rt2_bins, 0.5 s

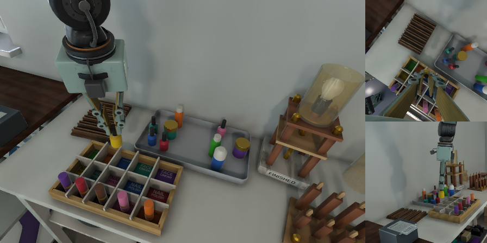R 688 143 176, 9 13 -99, 88 -48 2, 15. Base. Camera 556 -288 589, 50 55 -67, 79 -61 9

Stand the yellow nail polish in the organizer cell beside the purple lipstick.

0 47 140 111 128 127 139 244 128 128 128
